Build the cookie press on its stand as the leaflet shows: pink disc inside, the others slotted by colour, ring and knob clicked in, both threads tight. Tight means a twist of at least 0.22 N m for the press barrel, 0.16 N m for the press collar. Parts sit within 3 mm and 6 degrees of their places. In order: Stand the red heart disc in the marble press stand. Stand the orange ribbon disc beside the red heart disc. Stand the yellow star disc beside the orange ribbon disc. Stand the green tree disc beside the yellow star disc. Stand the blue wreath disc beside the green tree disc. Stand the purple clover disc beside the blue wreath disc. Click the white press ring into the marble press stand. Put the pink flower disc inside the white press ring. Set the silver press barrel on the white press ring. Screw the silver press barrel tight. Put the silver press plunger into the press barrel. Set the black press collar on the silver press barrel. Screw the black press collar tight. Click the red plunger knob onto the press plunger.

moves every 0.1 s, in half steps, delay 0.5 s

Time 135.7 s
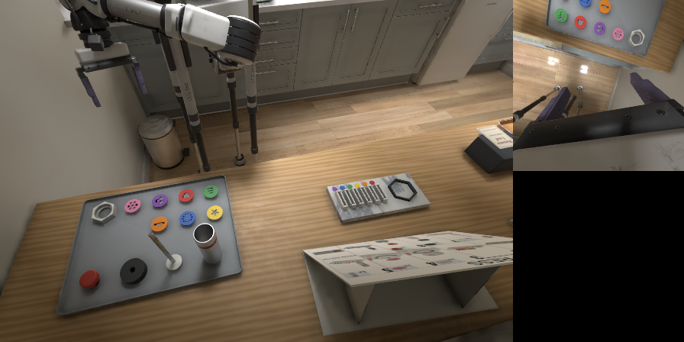C552 R408601390508595471424487436110e491566396

hold
R500494500
R500482500e500482500
R500464500e500464500
R500450500e500452500
R500444500e499450502
R500448500e499450502
R500452500e499452502
R500458500e500456500
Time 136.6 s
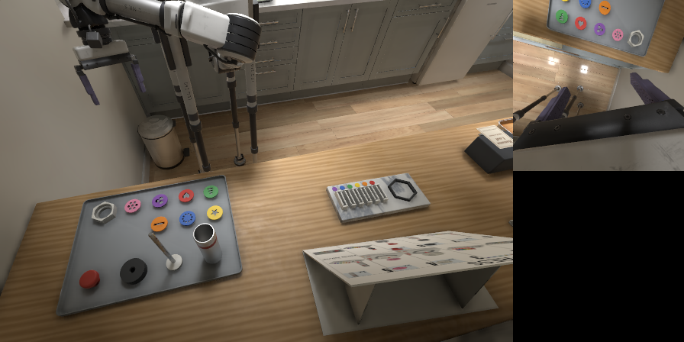C552 R408598390508595471424487436110e491565396

R500468500e503462497
Re501478496
hold
hold
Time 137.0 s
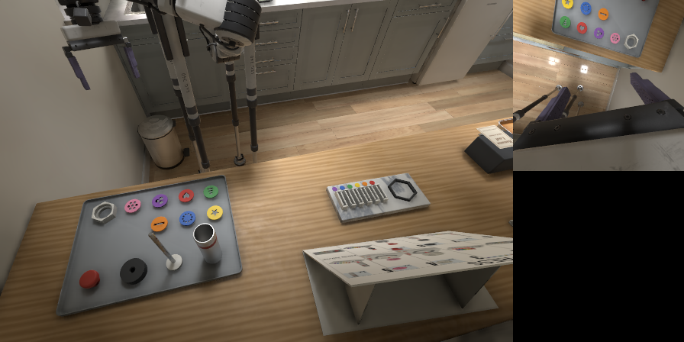C552 R408587390508595471424487436110e491555397

hold
hold
B501500500
B509500500
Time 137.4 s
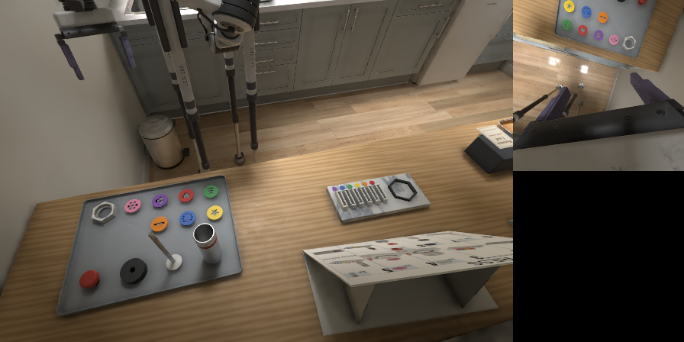C552 R408582390508595471424487436110e491547396

B524500500
B541500500
B551500500
B552500500
B545500500
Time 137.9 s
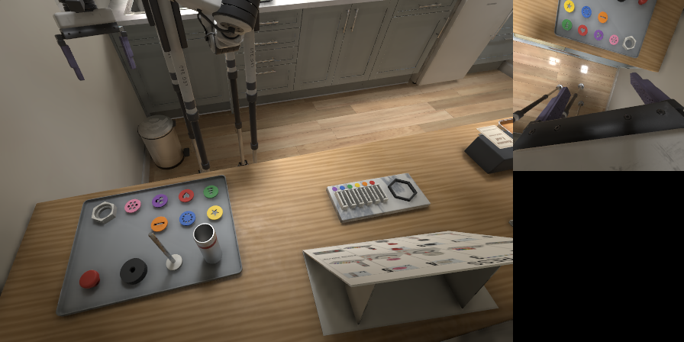C552 R408582390508595471424487436110e491547396

B532500500
hold
hold
hold
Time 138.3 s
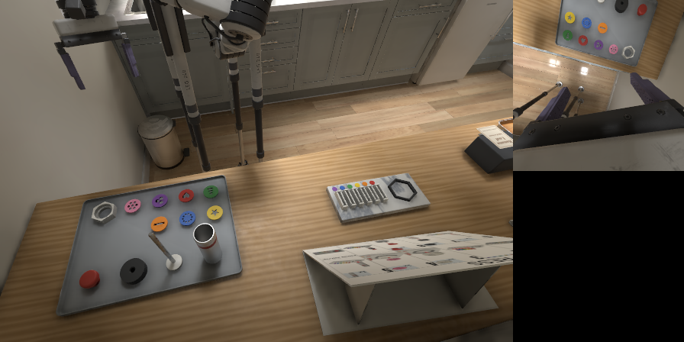C552 R415582377508595471424487436110e497547384

hold
hold
hold
hold
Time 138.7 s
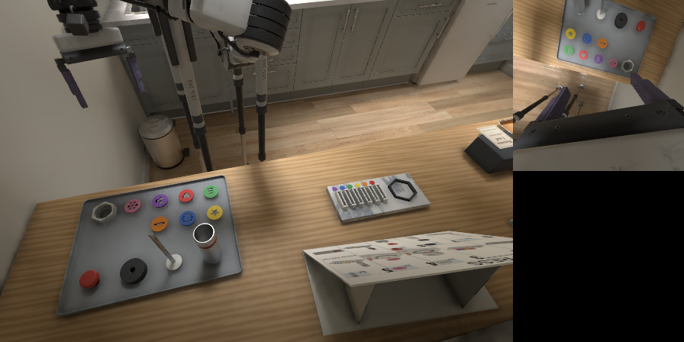C552 R421582364508596471424487436110e504547371

hold
hold
hold
hold
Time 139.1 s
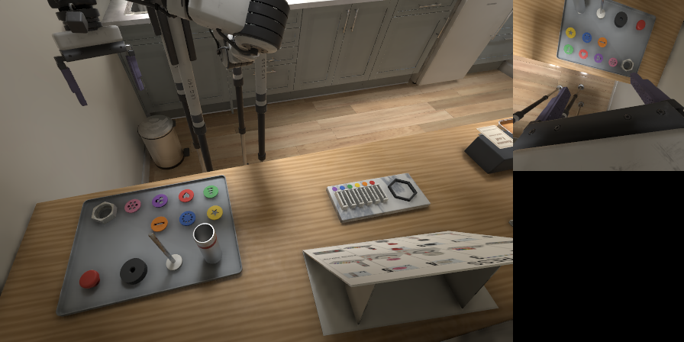C552 R421582365508595471424487436110e503547372

R506516502497502497500
R513536503494506495489
R520564504489512491500
R527582505487516487476
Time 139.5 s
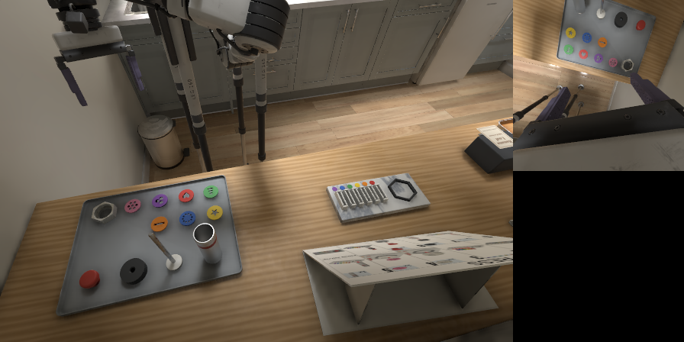C552 R421582365508595471424487436110e503547372

R529596503486516486500e517528488
R528600500486516486475e509530486
R525602498486518486500
R525600495484518484491
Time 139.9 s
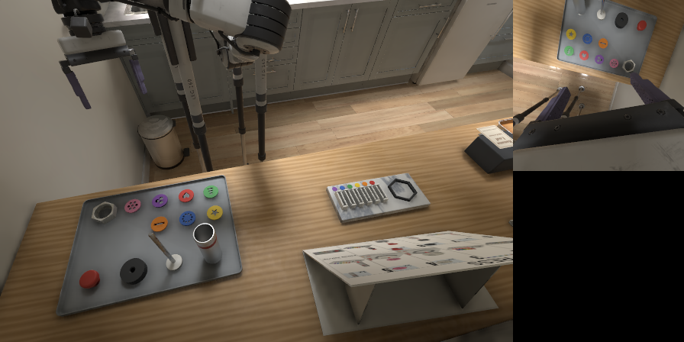C552 R422585366509595469423487438110e504548371

R522600492483518486500
R519600490485518487497
R516602487485518487500
R513600485486518486500
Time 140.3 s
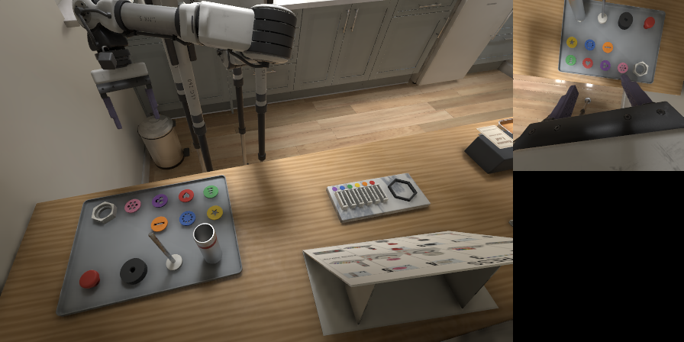C552 R427604366514590458415489448072e507553369

R510588485487516487500
R507574485488512490500
R506554487491510492500
R504536493494506495500
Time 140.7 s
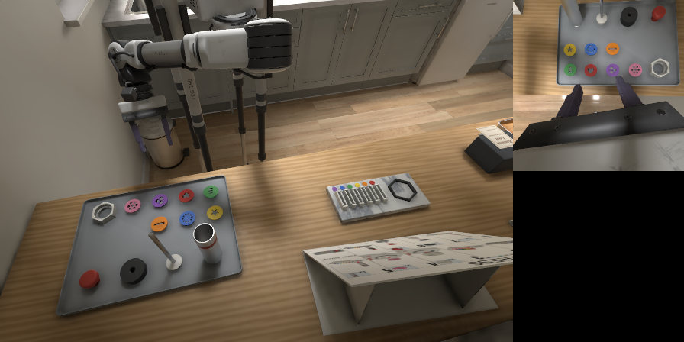C552 R432625364517583446408493461060e506557367

R503516497
hold
hold
R500500500
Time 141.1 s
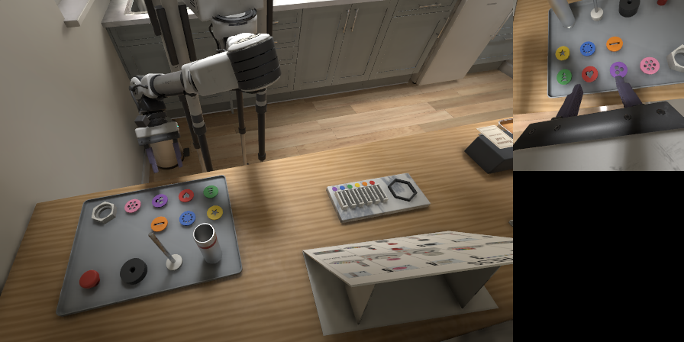C552 R434644361518575437404499472060e499563363

R501502498
R512508495
R525518489
R537530481
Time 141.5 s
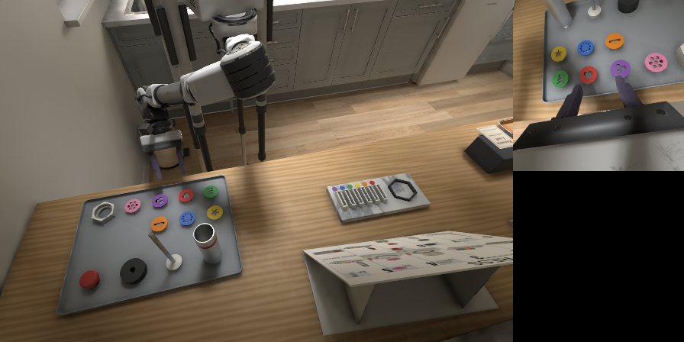C552 R435648360518573434403500474060e497565362

R543540473
R532544467
R519542464
R509532471
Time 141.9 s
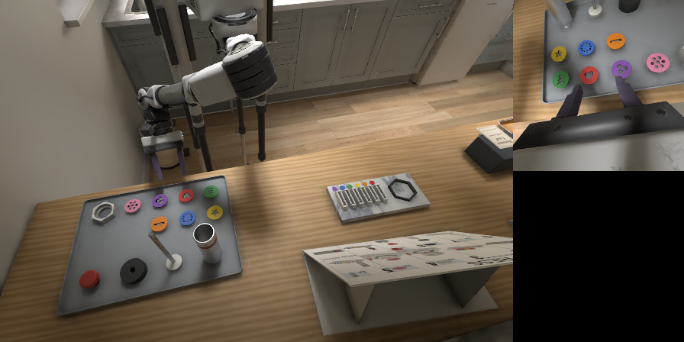C552 R436650359518573434403500474060e498565362

R505522481499500502460
R502510491500502500460
R501504496500502500460
hold
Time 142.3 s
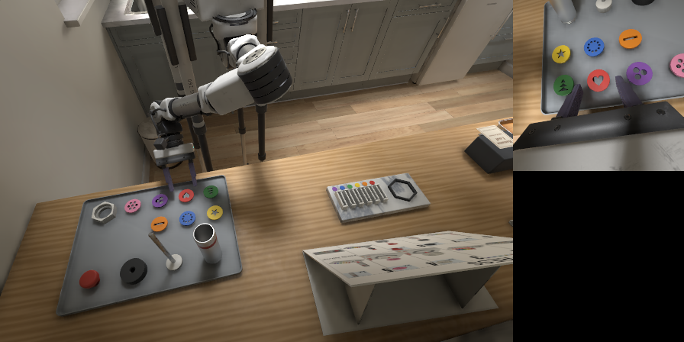C552 R444658354518573434403500474060e505568362

hold
R499500502500500500460
R499500502500500500490
R500500500500500500490
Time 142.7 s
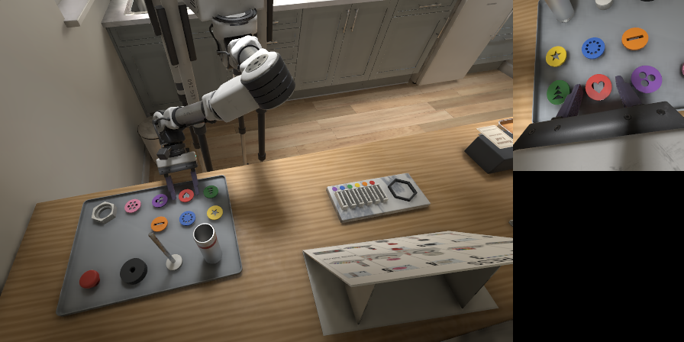C552 R445662350517573434403500475060e507571362

R500500500500500500490
hold
hold
hold
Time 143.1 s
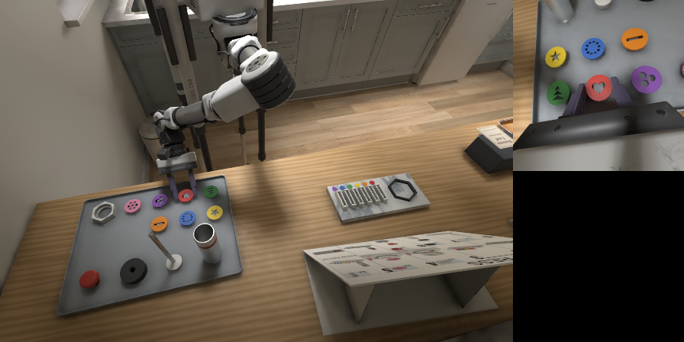C552 R444662350517573434403500475045e507571362

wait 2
R505480497503502500500
R510462491505504497500e538484516
R529456475512510492500e575486529
R550462461521516487500e603502542
R571470458526522485500e618490559
R583476465527524483500e614500566
R591478474525524482500e600490570
R595482480527522483500e592500571
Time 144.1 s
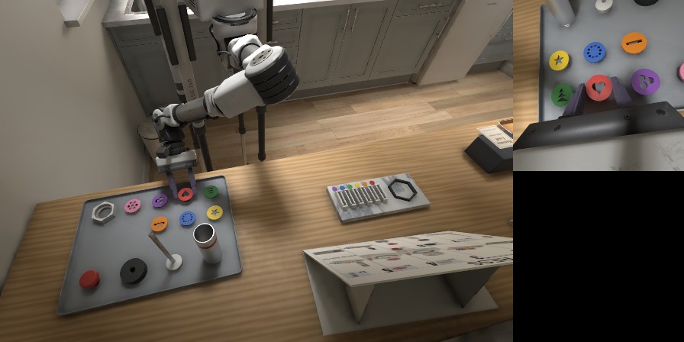C552 R445658349517574435403501476045e510569364

R597484484527522483500e580504569
R597486487527522483500e566496568
R597486490527524483500e550484565
R599488491527524483500e550506559
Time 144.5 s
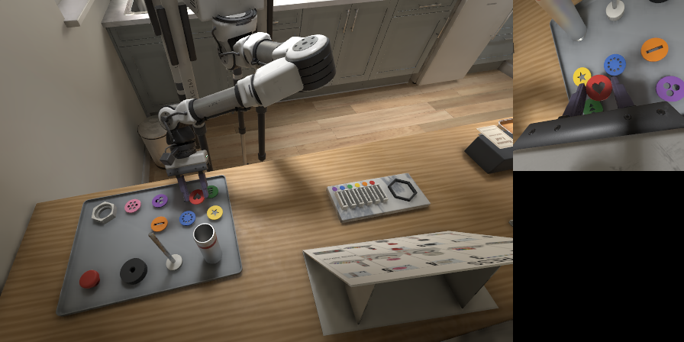C552 R459651342517582446401514491045e532568375

R600488495527524483500e543512554
R602490496528522482500e533498548
R602490496527522480500
R601490498525524482500
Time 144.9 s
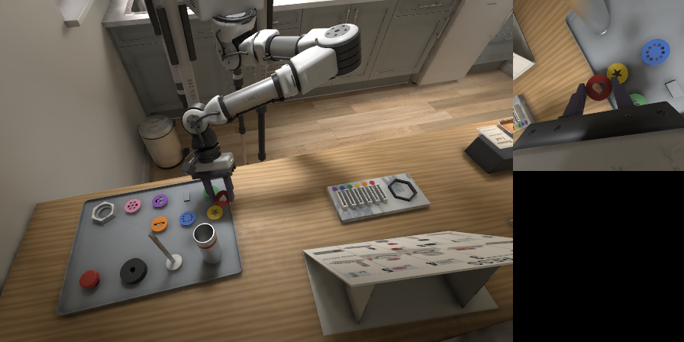C552 R478648338519589459404525511045e549567389

R602490499527524483500e520502535
R604492500527522483500e521520528
R602494502528522482500e516510524
R601492503528524482500
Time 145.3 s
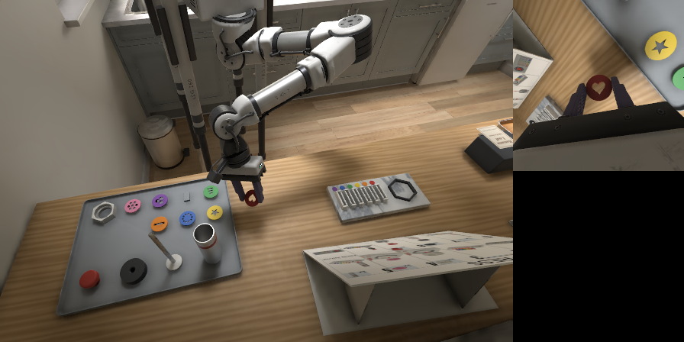C552 R499645337524593473411532532045e558567401

R603490505527524483500
R603494505527522483500
R604494506525522482500
R603496507525524482500
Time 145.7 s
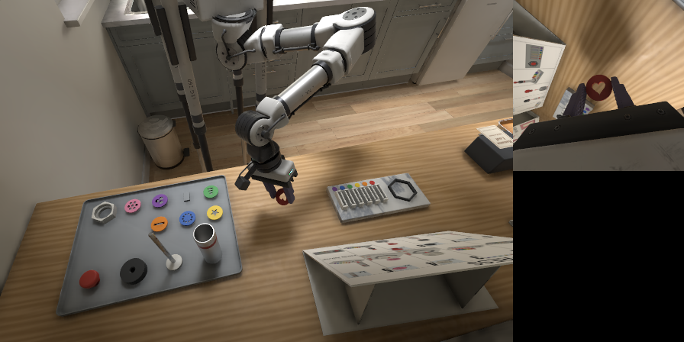C552 R520643336532594486422534552045e562567408

R602496512527524483500
R602496512527522483500e508508512
R602498515525522482500e514522517
R601502519525524482500e512516517
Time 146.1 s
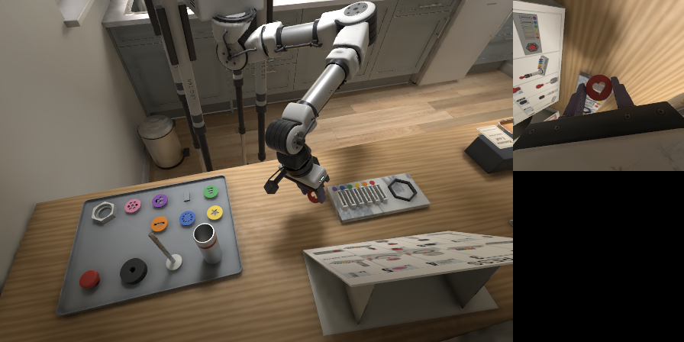C552 R541642337542591498436531571045e563565413

R599504525528524482500
R594506528527522483500
R578512534523520485500
R562516535520518485500
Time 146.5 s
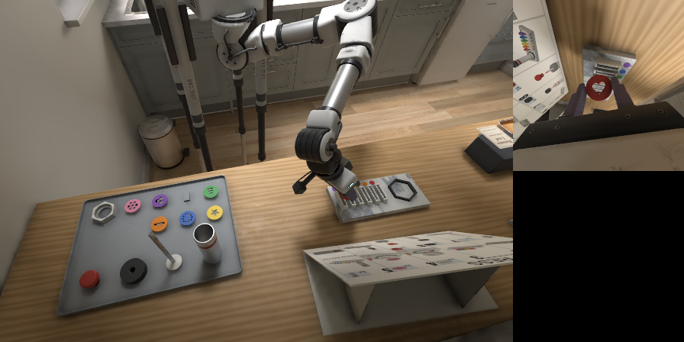C552 R563641339553585507452523585045e564564415

R543514530516514490500e509506518
R526510522511508493500e510514516
R514506511505504497500
hold
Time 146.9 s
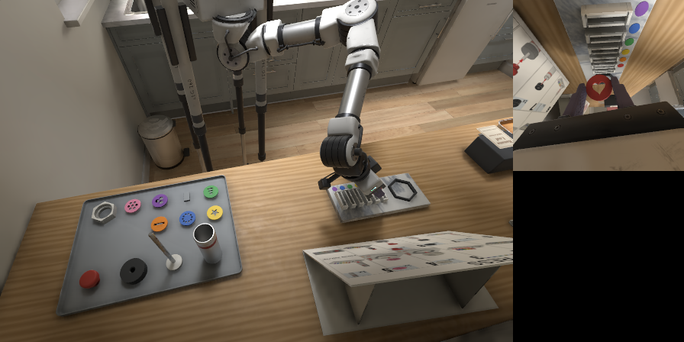C552 R583642344564575513469510595045e566565419

hold
hold
R497514495499500502500
R495528491
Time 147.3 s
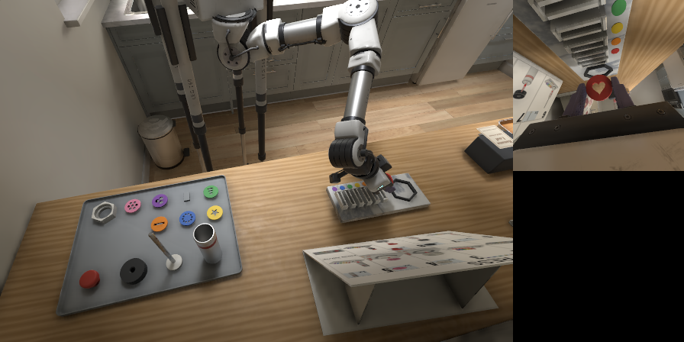C552 R593645350571569514480501598045e567566422

R496534492500502503500
R499530494
R500524497
R498518499
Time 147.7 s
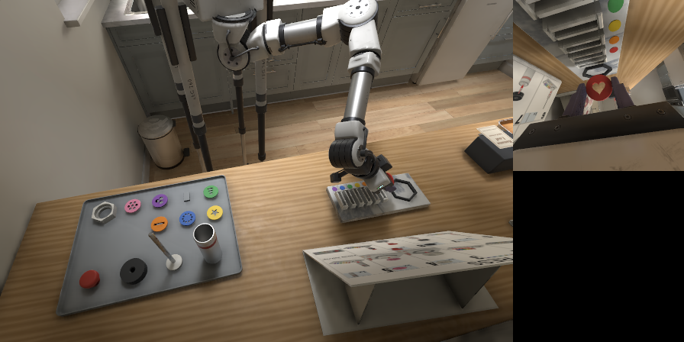C552 R594645350572568514480500598045e567566423

R500510500
hold
hold
R502502501500500500515
